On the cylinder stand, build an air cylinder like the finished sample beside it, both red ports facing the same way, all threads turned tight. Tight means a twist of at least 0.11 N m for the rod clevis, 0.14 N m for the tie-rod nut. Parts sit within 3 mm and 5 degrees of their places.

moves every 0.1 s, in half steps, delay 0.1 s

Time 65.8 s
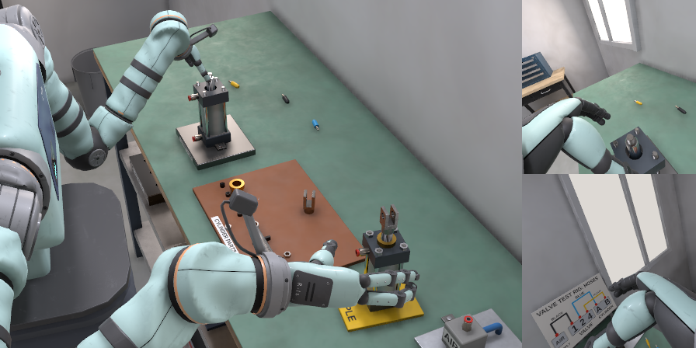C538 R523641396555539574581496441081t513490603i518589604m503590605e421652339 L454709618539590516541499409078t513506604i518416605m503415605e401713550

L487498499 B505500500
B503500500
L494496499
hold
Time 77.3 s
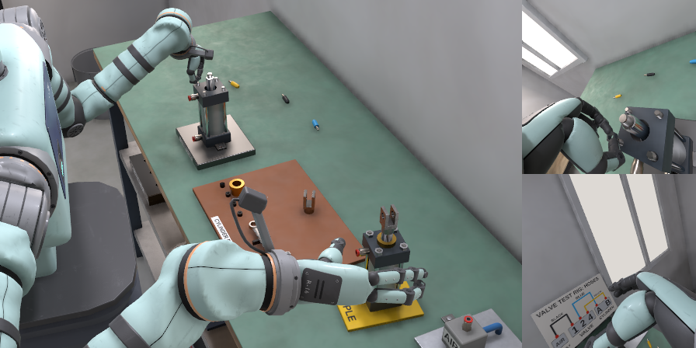C538 R524641397556539574581496441081t513490603i518589604m503590605e424652340 L451719624500600500481500402003t515473590i516451592m505462553e387706570

L499504502
L499512502
L497514501
L497512501
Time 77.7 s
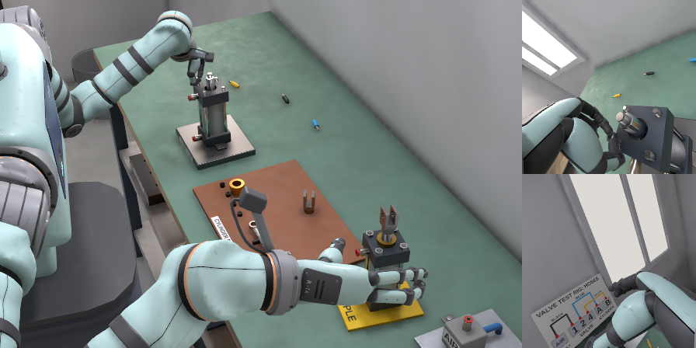C538 R524641397556539574581496441081t513490603i518589604m503590605e424652340 L451721624500600500482500402003t515473590i516451592m505462553e386706570

Lt501494498i501507497
hold
L500498500499500502500
hold
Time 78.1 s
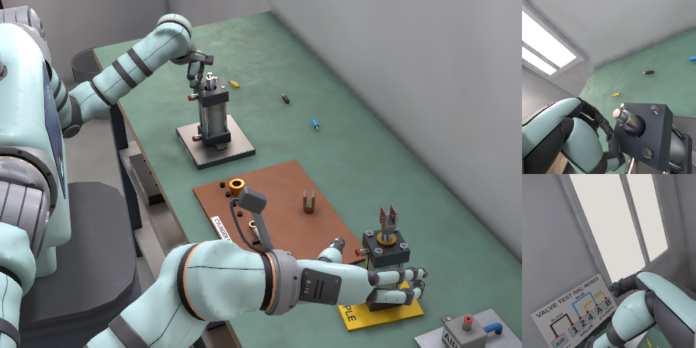C538 R524641397556539574581496441081t513490603i518589604m503590605e424652340 L451722624500600500481500402003t515473591i516452592m505462553e386706570

L500500500500500500500
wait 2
L502498501
hold
L501498503
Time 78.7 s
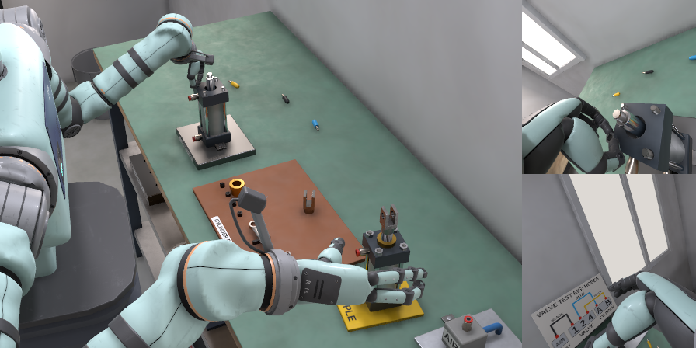C538 R524641397556539574581496441081t513490603i518589604m503590605e424652340 L451722624500600500481500402003t515473591i516452592m505462553e386706570

L500498504
L498498503
L497498501
L496498500
L497498498
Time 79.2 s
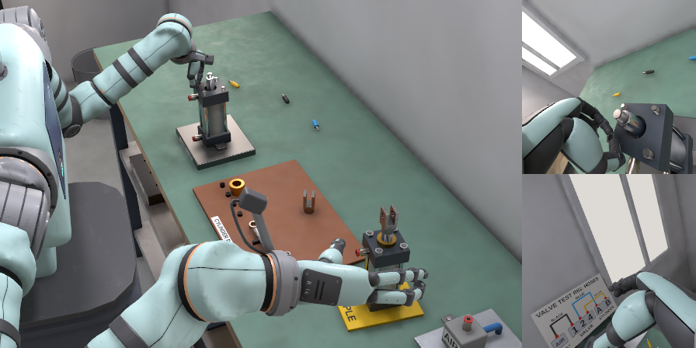C538 R524641397556539574581496441081t513490603i518589604m503590605e424652340 L451722624500600500481500402004t515474591i516452592m505462553e386706570

L499498497
L500498496
L502498497
L504498498
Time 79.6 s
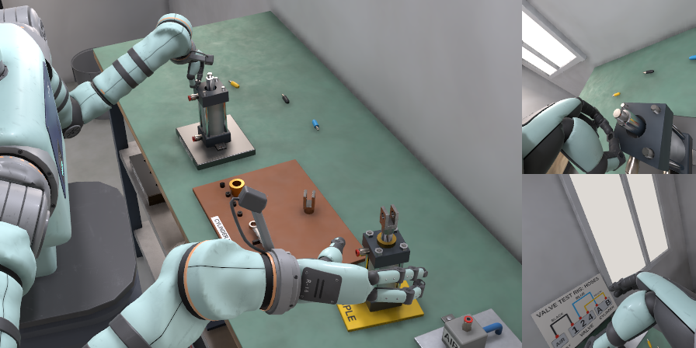C538 R524641397556539574581496441081t513490603i518589604m503590605e424652340 L451722624500600500482500402003t516473591i516452592m505462553e386707569

L504498500
L503498502
L499498502
hold
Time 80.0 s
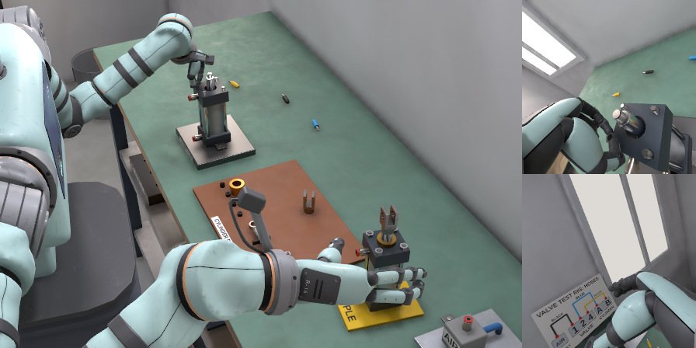C538 R524641397556539574581496441081t513490603i518589604m503590605e424652340 L451722624500600500481500402003t515473591i516452592m505462553e386706570

L500500500
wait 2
Lt500497498i500502498m500500501
Lt500503500i500496500m500500502
Li500495500
Lt501503500m500500502
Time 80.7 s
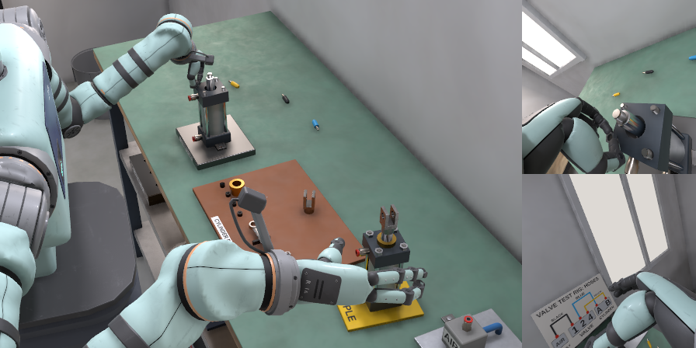C538 R524641397556539574581496441081t513490603i518589604m503590605e424652340 L451722624500600500481500402004t515474590i515451591m505462553e386707569

Li499498500m500500502
Lt501501500
Lt501500500i500501500m500500502
Lt500497499i500504499
Lt500492498i501509498
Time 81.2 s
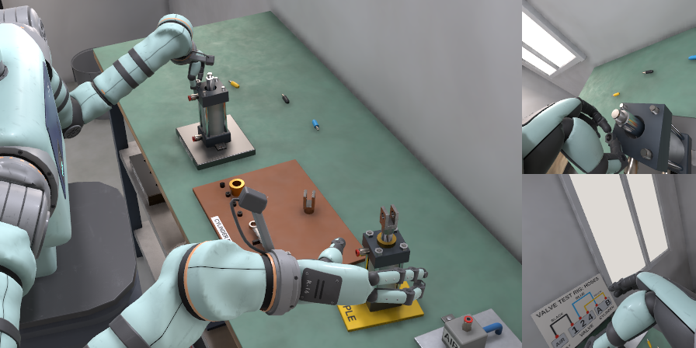C538 R524641397556539574581496441081t513490603i518589604m503590605e424652340 L451722624500600500481500402009t516476591i515448592m505462556e386707569

Lt500490498i502511497
Lt499491498m500500501
Lt498492498
hold
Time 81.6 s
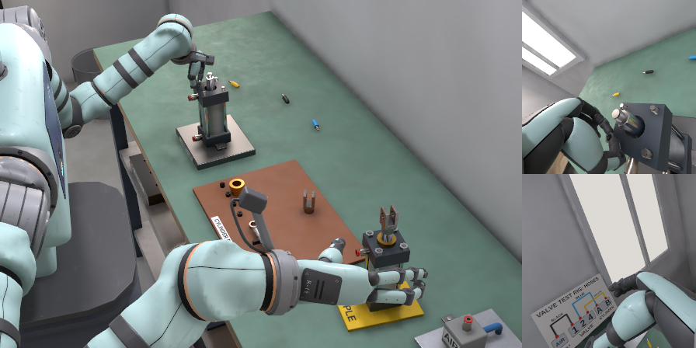C538 R524641397556539574581496441081t513490603i518589604m503590605e424652340 L451722624500600500481500402003t516473591i516452592m505462557e386707569

Lt498492497i501508496
Li502508496
Lt499491496
Lt499490496i501508496
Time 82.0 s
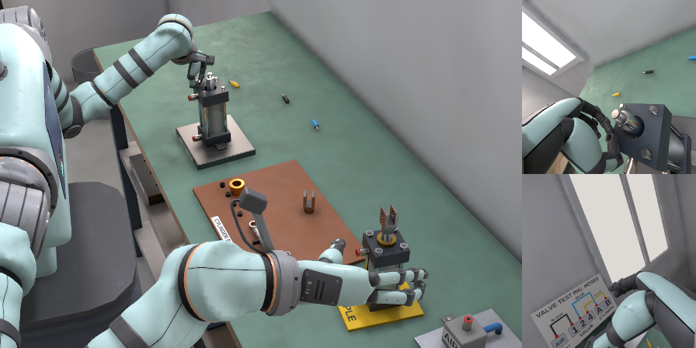C538 R524641397556539574581496441081t513490603i518589604m503590605e424652340 L452722624500600500481500402002t513472591i518453592m505462558e386707569

Li500508496
hold
Lt497499500i502500500
Lt496502500i502496501
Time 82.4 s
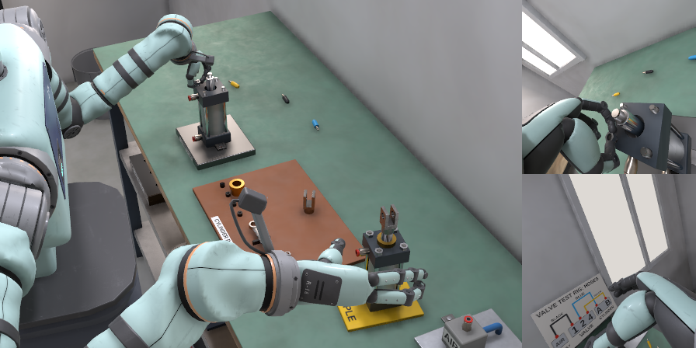C538 R524641397556539574581496441081t513490603i518589604m503590605e424652340 L451722624500600500481500402000t509471591i522455591m505462558e386707569

Lt497503500
Lt500503500i500496500
Lt505503500i496496500
Lt509503500i492496500
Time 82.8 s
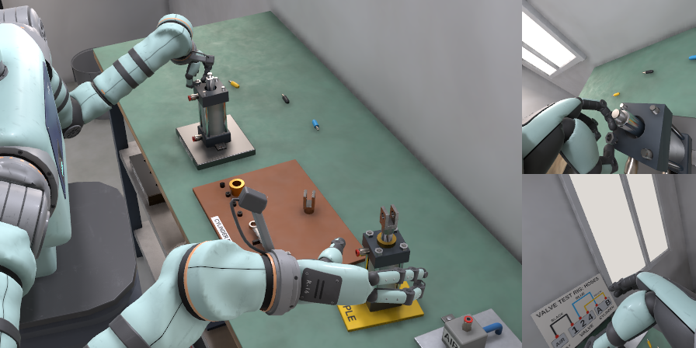C538 R524641397556539574581496441081t513490603i518589604m503590605e424652340 L451722624500600500481500402005t506474591i523451592m505462558e386707569

Lt509502500i492497500
Lt506499499i495501499
Lt503494498i499506498
Lt501490497i501510497
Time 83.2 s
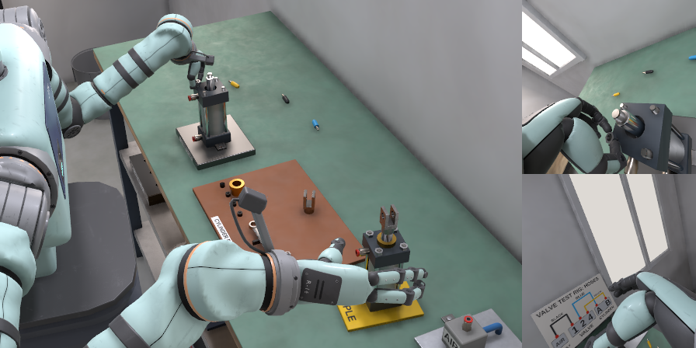C538 R524641397556539574581496441081t513490603i518589604m503590605e424652340 L451722624500600500481500402008t516475591i515448592m505462558e386707569

Lt499491498i502510497
hold
hold
Lt499492497
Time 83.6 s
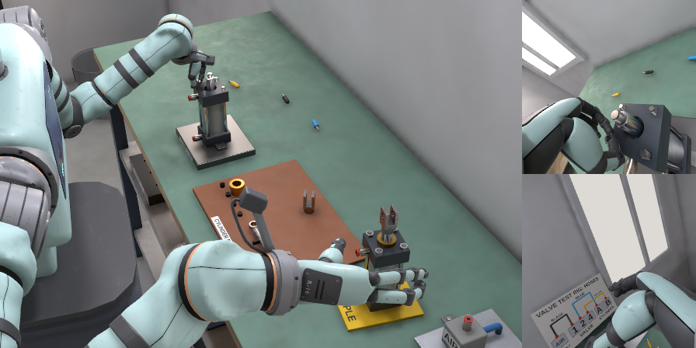C538 R524641397556539574581496441081t513490603i518589604m503590605e424652340 L452722624500600500481500402002t515472591i517453592m505462558e386707569

Lt499492497i501507497
Lt498492497
Lt498491497
Li500507497
